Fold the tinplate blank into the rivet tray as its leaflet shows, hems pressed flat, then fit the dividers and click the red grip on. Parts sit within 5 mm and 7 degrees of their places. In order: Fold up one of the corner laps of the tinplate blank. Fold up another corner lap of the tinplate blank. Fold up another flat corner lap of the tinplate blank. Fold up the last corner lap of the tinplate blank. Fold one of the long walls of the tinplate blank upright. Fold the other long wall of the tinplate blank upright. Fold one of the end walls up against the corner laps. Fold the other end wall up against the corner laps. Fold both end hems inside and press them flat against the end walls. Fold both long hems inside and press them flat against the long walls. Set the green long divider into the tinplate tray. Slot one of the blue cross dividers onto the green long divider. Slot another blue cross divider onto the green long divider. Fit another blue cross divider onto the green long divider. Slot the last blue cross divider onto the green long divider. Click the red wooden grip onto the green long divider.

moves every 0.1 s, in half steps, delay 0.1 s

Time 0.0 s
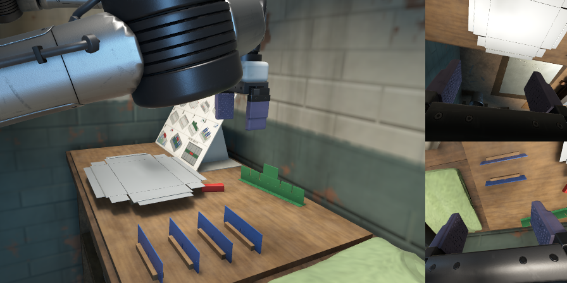C515 R512528403500600500451500587094e490494325 L433506503500600500549500413094e352465489

hold
L498500500
L491500506500498500500
L479498516502496500500
L465496525502492500500
L449496535502490500500e453502503
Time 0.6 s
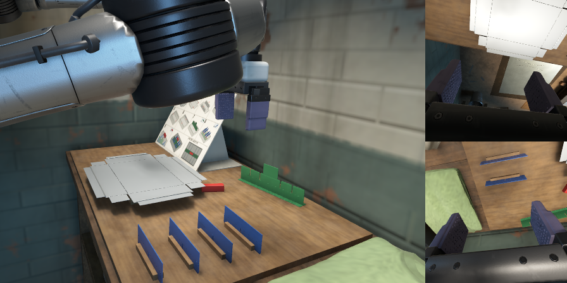C515 R512528403500600500451500587094e490494325 L431506505500600500550500413094e350465490

L437498543501486498500e441504504
L425502546501484498500e431512505
L413508549501484498500e423520507
L405518549500482498500e417528506
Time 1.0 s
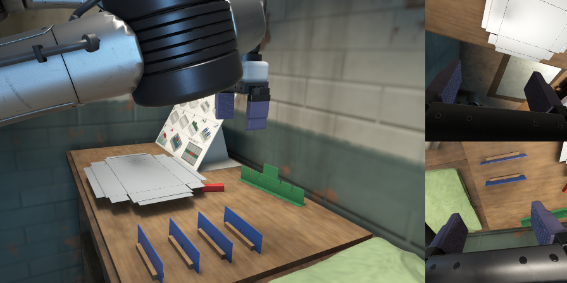C515 R512528403500600500451500587094e490494325 L416506514502600502559500419094e335468491

L402528545497482497500e413536507
L403538539495484497500e413548507
L407550532493486498500e416560509
L417562521491488496500e422570509
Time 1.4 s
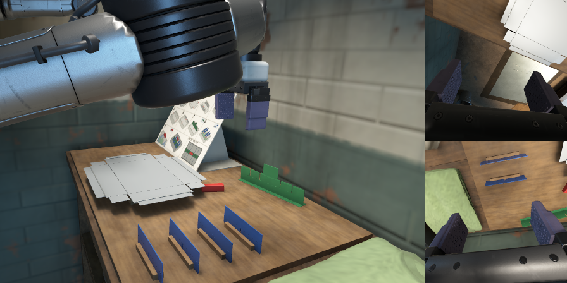C515 R511528403500600500451500587094e490494325 L396512523504600500568497427094e317477493

L429574512490490494500e430578509
L445580502488494495500e441588511
L463586491486498495500e456596513
L483588480486502495500e470598514
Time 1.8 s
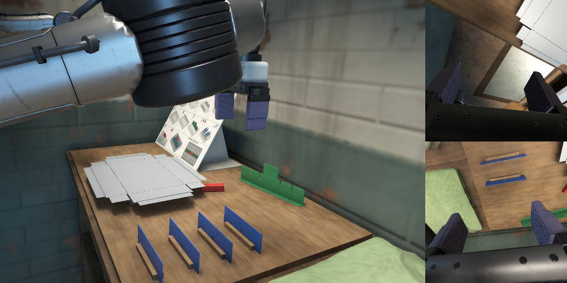C515 R511528403500600500451500587094e490494325 L383527525509599492572488432094e304496496

L501588471486506495500e485598514
L518580465488510495500e500592515
L533572459490514494500e512588516
L542562452490516494500e520584515
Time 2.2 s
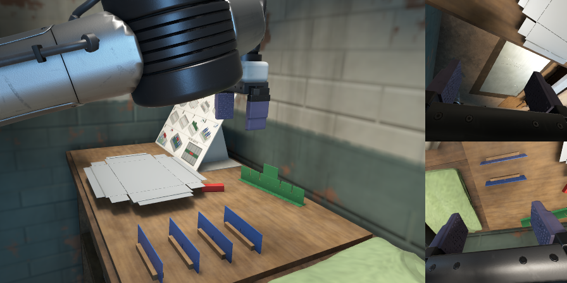C515 R511528403500600500451500587094e490494325 L384545519512598483568479429094e304515499

L549554449492518494500e531576515
L553544449494518493500e536564514
L554532451497518495500e540556513
L548524453499518494500e540544511
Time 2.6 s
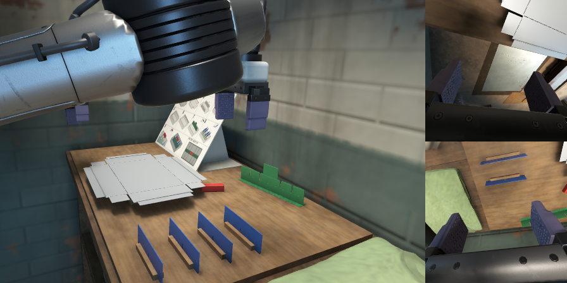C515 R512528403500600500451500587094e490494325 L394555508513596476557473423094e311529502

L545518458499516494500e537532509
L538514464499514496500e535526508
L530506472500510498500
L520504481501506498500
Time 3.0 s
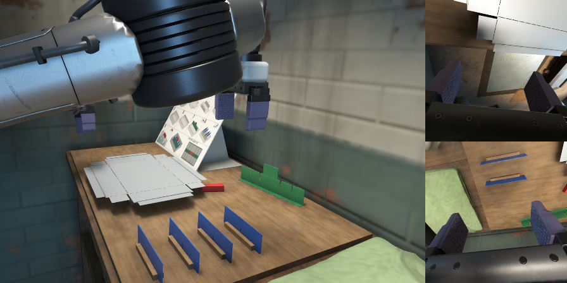C515 R512528403500600500451500587094e490494325 L403559500514596474548471417094e318535503

L510502489501504498500
L503502495
hold
hold
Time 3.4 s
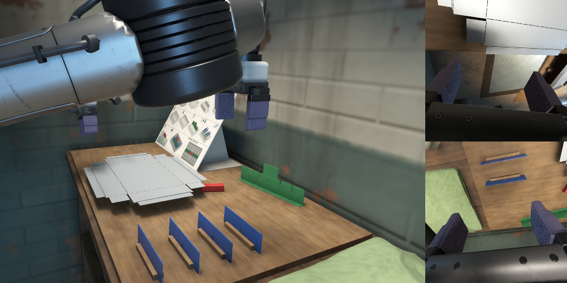C515 R511528403500600500451500587094e490494325 L405559498514596475545471416094e320536503

hold
L502500500
L504500499 B500500502
L508500498500502500500 B500500504
L512500497 B500500506
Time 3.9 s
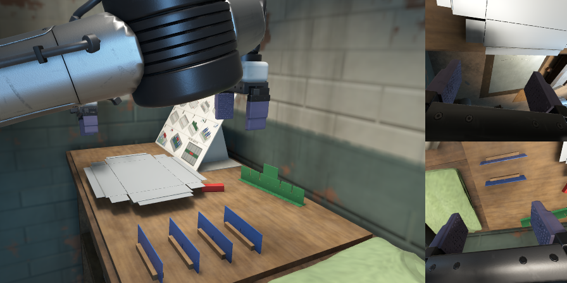C515 R511528404500600500451500587094e490494326 L405559498514596475545471416094e320537503

L516500496500504500500 B500500508
L521500495500504500500 B500500510
L525500494500506500500 B500500512
L527500491500506500500 B500500514
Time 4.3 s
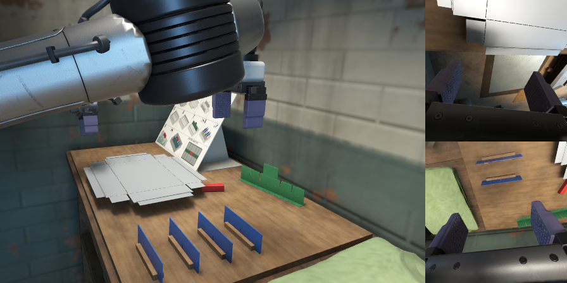C515 R510528407500600500449500586094e491494328 L405559498514596475545471416094e321539503

L529500491500506500500 B500500516
L532500490500506500500 B500500517
L536500489500508500500 B500500518
L540500488500508500500 B500500520
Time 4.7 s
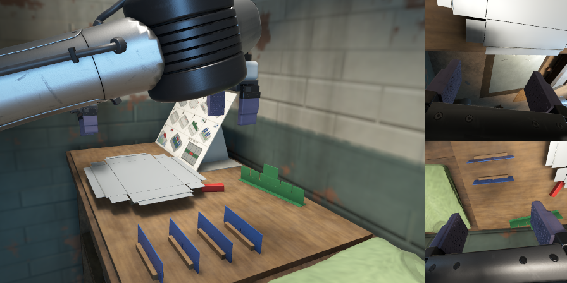C515 R507528415500600500444500583094e492494335 L405559498514596474545471416094e323544501

L542500487500508500500 B500500521
L544500487500508500500 B500500522
L546500486500510500500 B500500523
L548500486500510500500 B500500524
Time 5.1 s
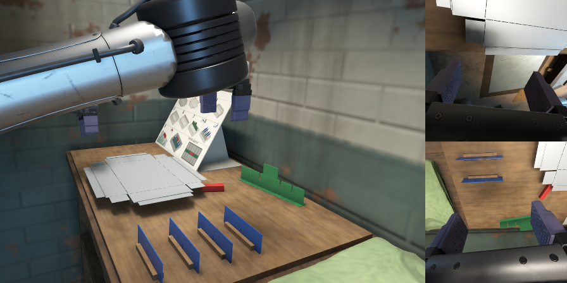C515 R504528424500600500439500579094e493494344 L405559498514596474545471416094e325548499

L548500484500510500500 B500500525
L548500486500510500500 B500500525
L550500485500510500500 B500500526
L549500483500510500500 B500500526
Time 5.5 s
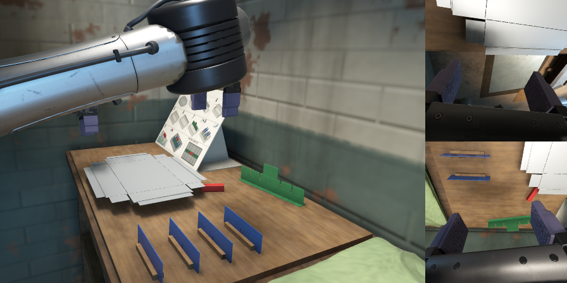C515 R498528434500600500434500575094e494494353 L405559498514596474545471416094e326550497

L549500483500510500500 B500500525
L550500485500510500500 B500500525
L548498486500510500500 B500500525
L548500486500510500500 B500500525
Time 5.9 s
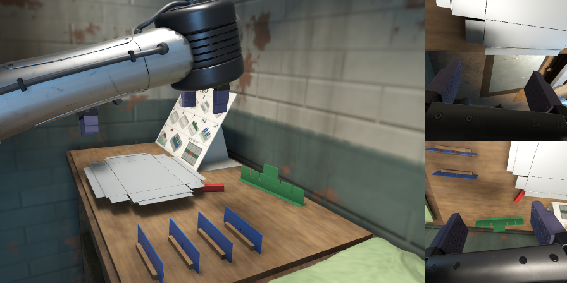C515 R493528443500600500428500570094e494494363 L405559498513596474545471416094e327551495

L546500486500510500500 B500500524
L544500485500508500500 B500500522
L542500485500508500500 B500500521
L540500488500508498500 B500500520
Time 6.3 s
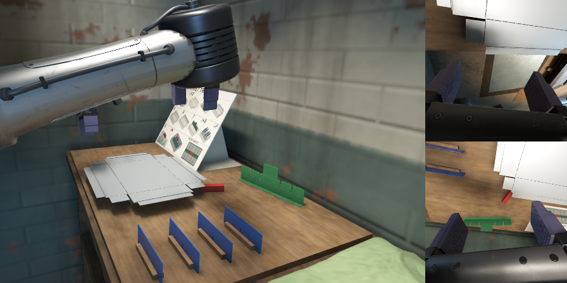C515 R487528452500600500424500565094e493494371 L405559498513596474545471416094e328551492

L536500489500508500500 B500500520
L534500489500508500500 B500500518
L532500490500506500500 B500500516
L529500493500506500500 B500500515
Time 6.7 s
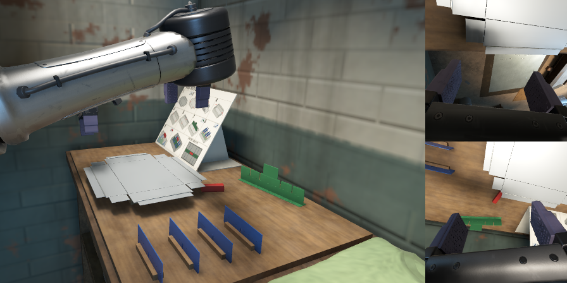C515 R482528458500600500421500561094e493494378 L405559498514596474545471416094e328550490

L525500492 B500500513
L521500493502504500500 B500500511
L517500496 B500500509
L514500497500504500500 B500500507
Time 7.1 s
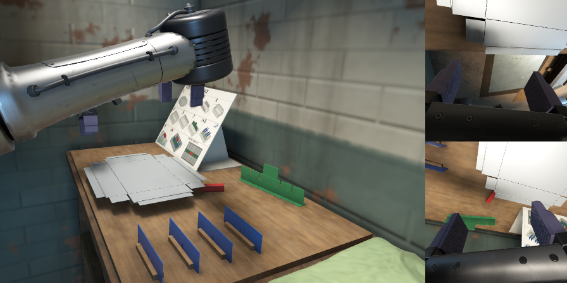C515 R478528462500600500419500558094e492494382 L405559498514596475545471416094e328550489

L510500498 B500500505
L506500499 B500500503
hold
hold
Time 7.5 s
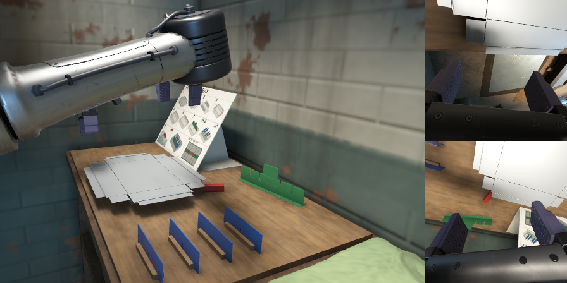C515 R477528463500600500418500557094e492494384 L405559498513596474545471416094e328550488

R483524506499510502470 L502506501
R462552514495520505500 L505512503e492494502
R437584520492530508500 L507522504e489486505
R426598525490538511500 L508526506e491482506
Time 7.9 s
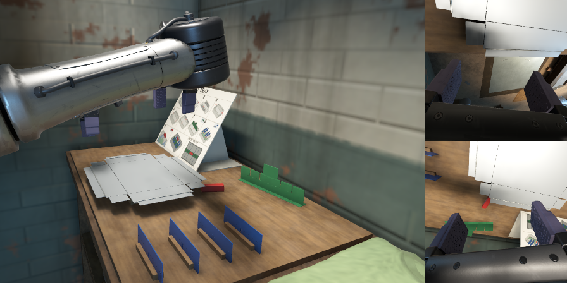C515 R472535465498600498424500565094e491496385 L406561498514596474545471416094e328550489

R422606526489540513500 L510532508e493486504
R428606524490538511500 L512534507e493486504
R439608519492532508500 L510534508e495488503
R452604516496524507500 L510530506e500496502
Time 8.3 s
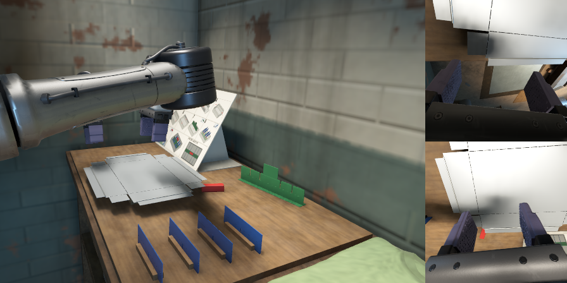C515 R456559470488599492446500584064e485510396 L408569500513596474545471416094e326546490

R471592509497514505500 L507522504
R486574503499508502500 L509518502
R496542501
hold
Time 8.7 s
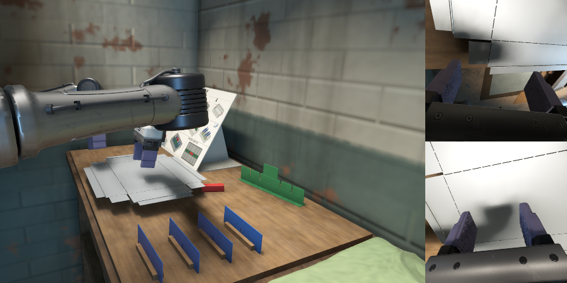C515 R451575472485598491453500588064e484519399 L410572500513596474545471416094e327546490

R500500502
hold
R502504500 L500504500
R502520500 L501520498
R502538500 L503538495
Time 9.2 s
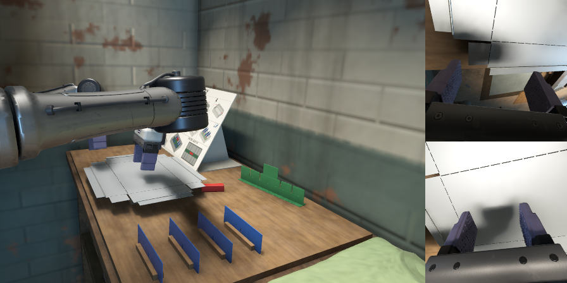C515 R452575472485598492453500588064e484520399 L410573501514596474545471416094e327547489

R500546500 L504552493
R500544498 L506556492
R500538498 L507548488
R501528498 L509530485
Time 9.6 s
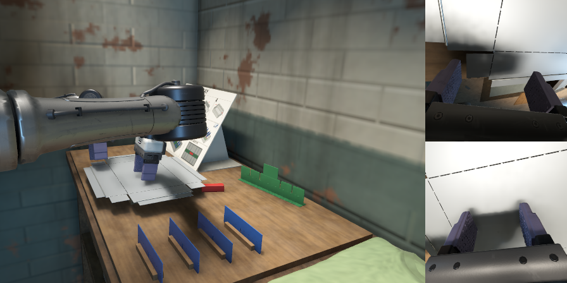C515 R452584472485598492453500588064e483524399 L411583499513596474545471416094e327552488

R502520500 L507502488
L504478493
L504464491
L509460485
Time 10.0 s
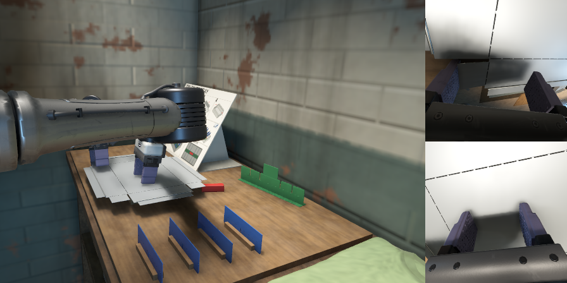C515 R452585472485599492453500588064e483524399 L412583497513596474545471416094e328552488

L513466478
L514474474
L514484474
L514490480500500498500
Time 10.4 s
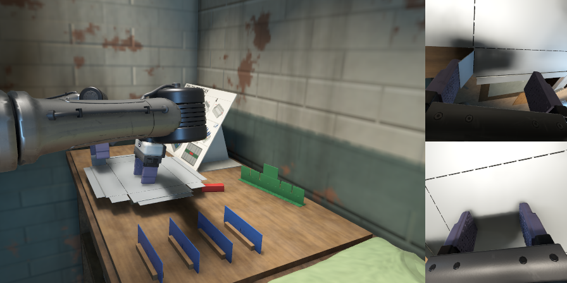C515 R452585472485599492453500588064e483524399 L414577493513596474545471416094e330550488

L518494506501500496500
R500520498 L528496536504498491500
L560500565509494485500
L590504580513492478500
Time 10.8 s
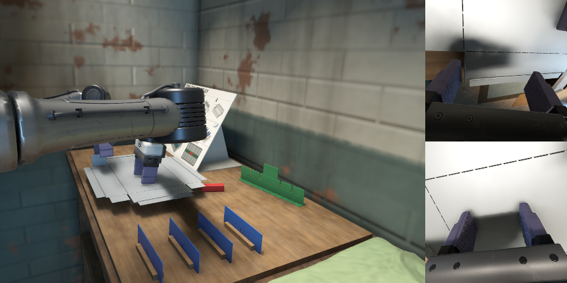C515 R452585472485599492453500588064e483524399 L419576496518595476545471416094e335549488

L608506586515492476500e586476489
L609506590514492474500
L602504588514490474500
L599506580515490476500
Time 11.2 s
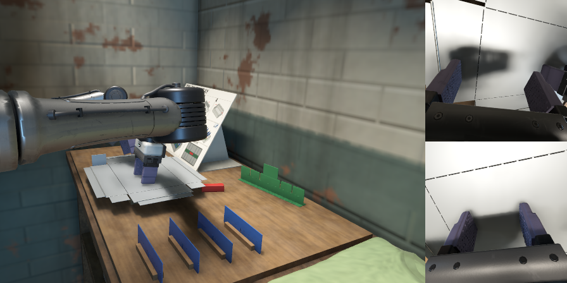C515 R452585472485599492453500588064e483524399 L438577511533593484545470416094e349546485

L586514565514492480500
L572528548511494485500
L547540521508496490500
L528544495
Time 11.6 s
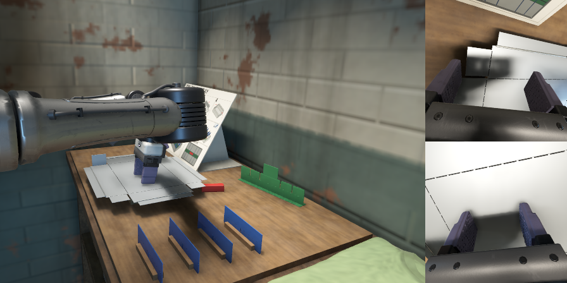C515 R452585472485599492453500588064e483524399 L458581525547588494545470416094e374539475

L511528485
L505494488
L504468493
L509462485
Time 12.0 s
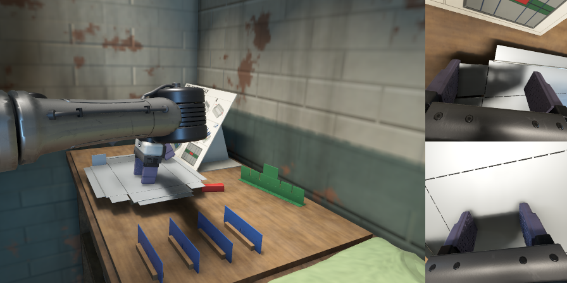C515 R452585472485599492453500588064e483524399 L460584524548588496545471416094e374541474

L511466479
L514472474
L514480474
R500520498499500502530 L512490474500500500470
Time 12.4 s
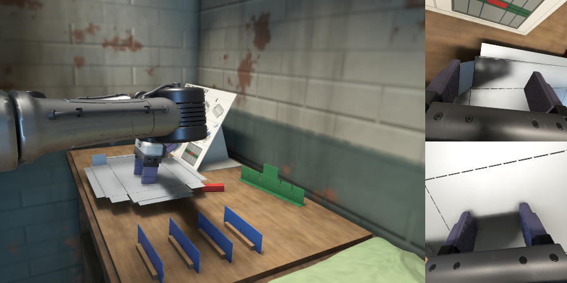C515 R452585472485599492453500588064e483524399 L463577519548588496545471416094e372540476

R499504496 L504482483
R498476492500500502500 L493462489499502504500
R488458470510500500500 L467460482498504523500e485468514
R478454436522502499500 L437482456497506546500
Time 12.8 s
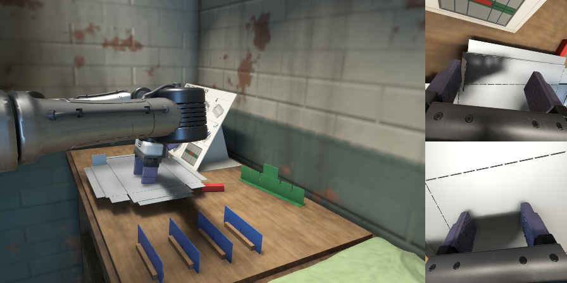C515 R451583471485599492453500588072e484524398 L463573516547588496545472415090e371539477

R467472401533502500500e576468407 L417514434497508563500e485492514
R458484383537502501500 L408540420495508569500e487506507
R461494392535502501500 L414548427496508565500
R470508421527502501500 L431546447497506552500
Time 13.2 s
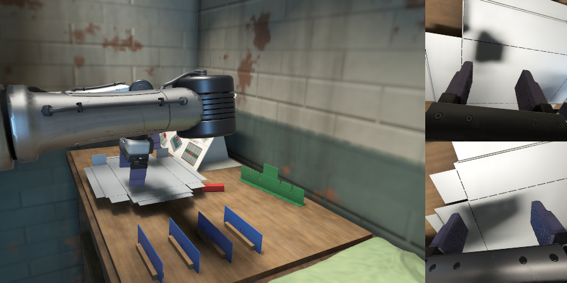C515 R445576454486598513454482587094e497517382 L448573505511599493549489413064e367537480

R481510455515502500500 L455530470498504533500
L481516488
R497502497 L496504499499502504500
R500502502500500500500
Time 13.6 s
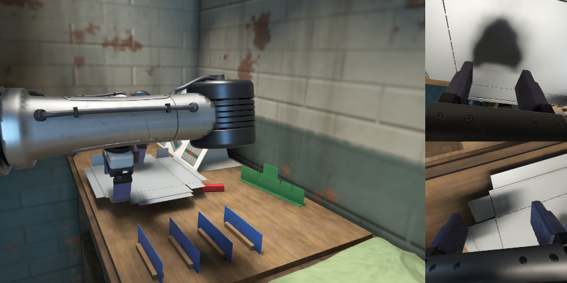C515 R441577443486596526455471584094e502518373 L438580497485599492547500412064e367539479

hold
L500502498
R500500500
R500502500 L500504500
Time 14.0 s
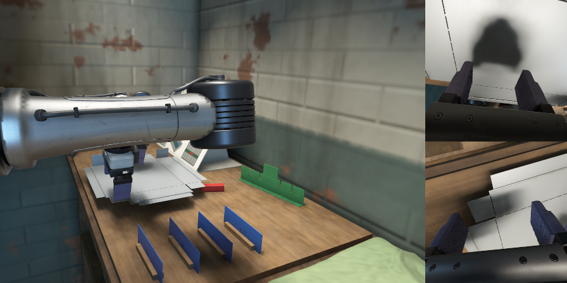C515 R441578443486596526455471584094e502518373 L439580497485598492547500412064e367539479

R499512502 L500516500
R497526505 L501528498
R496536507 L499532496
R494538510 L500528498
